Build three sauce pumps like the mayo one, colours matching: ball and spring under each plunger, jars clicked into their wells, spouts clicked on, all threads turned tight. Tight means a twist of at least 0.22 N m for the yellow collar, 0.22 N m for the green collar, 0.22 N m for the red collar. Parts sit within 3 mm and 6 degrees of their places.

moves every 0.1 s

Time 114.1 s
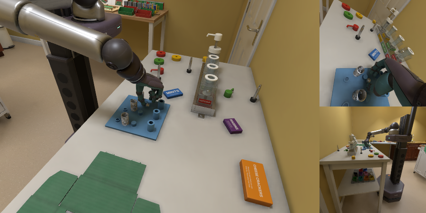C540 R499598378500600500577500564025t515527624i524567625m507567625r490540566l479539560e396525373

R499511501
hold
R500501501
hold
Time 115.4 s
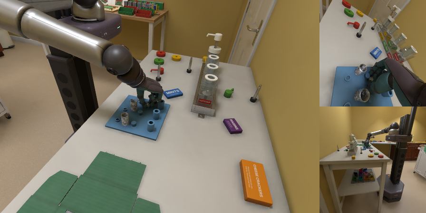C540 R498601378500600500577500564014t515533625i524564626m506559626r490540566l479539560e396526373

R499495501i500497499r500500497l500500497
R499486501t501506498i499496499m500497498
R502473502500501500500t500505499m500496499r500500497e497489501
R507461505500502500500r500500497l500500498
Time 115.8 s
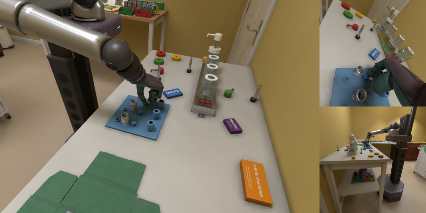C540 R499597378500600500577500564010t516535624i523561625m506559625r490540563l479540557e396524374

R520457511500506500500t499503499l500501498
R536459518500510500500t499504499i500499500m500495498r500501498l500501498
R549464525500514500500r500501498l500501498
R556468529500516500500i500499500e541463491
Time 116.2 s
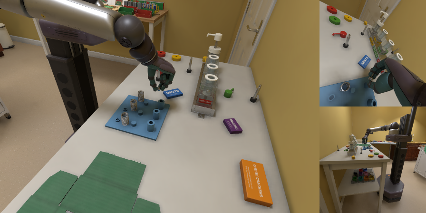C540 R510583384500600500584500555010t516534624i523560625m506559626r490541560l478541554e401515372

R559469530500518499500
R559470530500518499500
R560470530500518499500
R560470530500518499500e559450508
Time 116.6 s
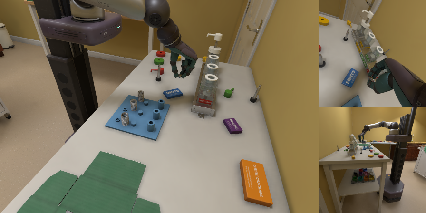C540 R529574394500600500593500537010t516534624i523560625m506559626r490541560l478541554e418500371

R560470531500518499500e562450514
R560471531500518499500e563451520
R560475531500518499500e566453526
R561482531500518499500e568458532
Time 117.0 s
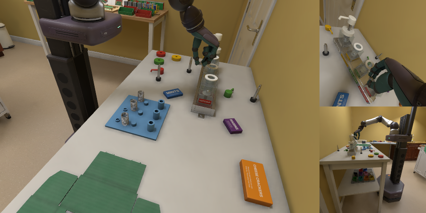C540 R548566404500600500598500518010t516534624i523560625m506559626r490541560l478541554e438485377

R553492527499516499500e562469531
R539504521499512499500
R523512513500508499500
R511514506t498505499r499501499
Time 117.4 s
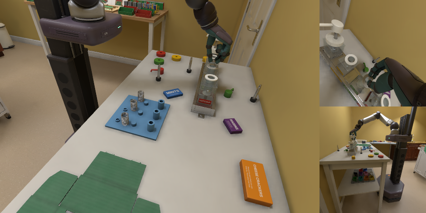C540 R561567411500600500600500505010t516534624i523560625m506559626r490541560l478541554e455477386

R504511502
hold
R499503500
hold
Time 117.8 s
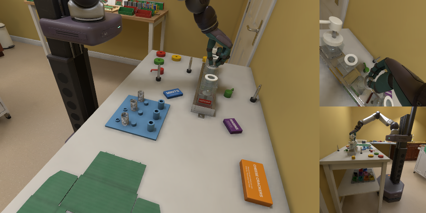C540 R561569411501600500600499504010t515534625i523560625m506559626r490542559l478541553e457477387

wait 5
R498499500
hold
hold
hold
R498499499
R498499498
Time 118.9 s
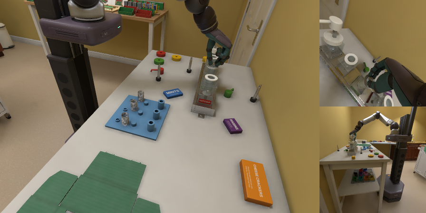C540 R561569411501600500600499504010t515534625i523560625m506559626r490542559l478541553e457477387

R498499498
hold
hold
hold
Rt499504499m500497499
